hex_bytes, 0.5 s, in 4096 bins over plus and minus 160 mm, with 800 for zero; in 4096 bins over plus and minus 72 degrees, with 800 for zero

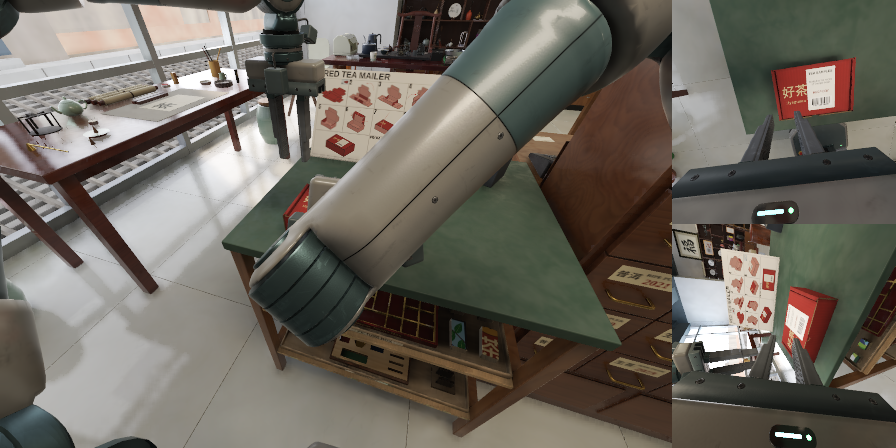R 0 264 350, 7 42 91, -13 90 -41, 30. L -87 234 500, 0 100 0, 95 0 -30, 38. Base. Head 13 41. Camera 431, 0 65 76, 100 0 0

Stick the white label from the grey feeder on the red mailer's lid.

done
